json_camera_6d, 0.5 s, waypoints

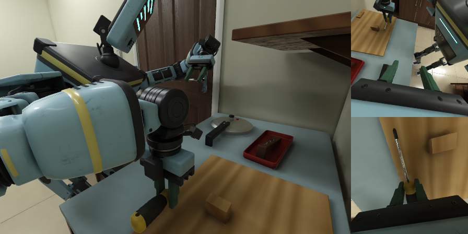R -19 178 349, 1 95 30, 78 18 -59, 26. L 78 -169 700, -44 86 -27, -76 -20 62, 58. Base. Camera 349, -3 -94 -33
{"right": {"position": [-0.019, 0.178, 0.349], "rotation": [0.621, -0.242, 0.746, 0.784, 0.180, -0.595], "gripper": 0.026}, "left": {"position": [0.078, -0.169, 0.700], "rotation": [-0.479, -0.472, -0.740, -0.762, -0.196, 0.618], "gripper": 0.058}, "base": [0.000, 0.000, 0.000]}

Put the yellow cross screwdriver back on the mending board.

{"right": {"position": [-0.018, 0.211, 0.358], "rotation": [0.630, -0.232, 0.741, 0.777, 0.184, -0.603], "gripper": 0.001}, "left": {"position": [0.078, -0.169, 0.700], "rotation": [-0.479, -0.472, -0.740, -0.762, -0.196, 0.618], "gripper": 0.058}, "base": [0.000, 0.000, 0.000]}
